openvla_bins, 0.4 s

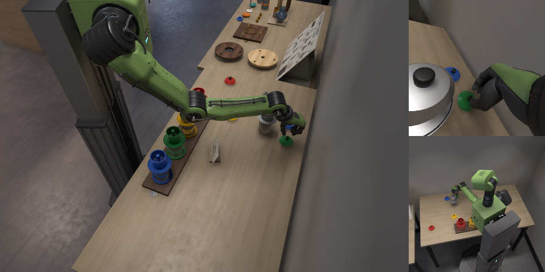R 347 -15 1096, 0 64 77, 98 -15 12, 23, tips 15 28 124, 24 66 126, 7 66 125, -10 40 66. Base. Camera 900, 0 -64 -77

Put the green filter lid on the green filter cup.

129 130 130 128 127 128 62 128 128 128 128 128 128 128 128 128 128 128 128 128 128 128
